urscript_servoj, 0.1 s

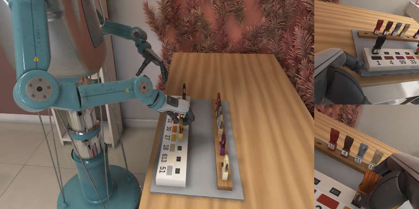R joints -3 39 -30 103 5 -37 64, 410 -235 75, 16 32 -93, 97 -20 10, 8, tips 15 36 124, 20 59 125, 4 60 125. L joints -4 28 -29 104 56 -44 32, 316 66 98, -27 -75 -60, -95 13 27, 96, tips 15 12 123, 21 -106 124, 4 -106 125. Torso joints 480. Base. Camera 309 -988 620, 2 85 -53, 100 -5 -3
servoj([-0.0444, 0.6856, -0.5174, 1.8063, 0.0955, -0.6500, 1.1194]) # right
rq_move(233) # right
set_thumb([0.015, 0.036, 0.124]) # right
set_index([0.020, 0.059, 0.125]) # right
set_middle([0.004, 0.060, 0.125]) # right
servoj([-0.0708, 0.4921, -0.5023, 1.8076, 0.9688, -0.7652, 0.5606]) # left
rq_move(0) # left
set_thumb([0.015, 0.012, 0.123]) # left
set_index([0.021, -0.106, 0.124]) # left
set_middle([0.004, -0.106, 0.125]) # left
set_torso([0.480])
set_base([0.000, 0.000, 0.0000])

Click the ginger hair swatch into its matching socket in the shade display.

servoj([-0.0428, 0.6647, -0.5216, 1.7636, 0.0827, -0.6172, 1.1149]) # right
rq_move(255) # right
set_thumb([0.017, 0.057, 0.115]) # right
set_index([0.020, 0.044, 0.120]) # right
set_middle([0.004, 0.052, 0.122]) # right
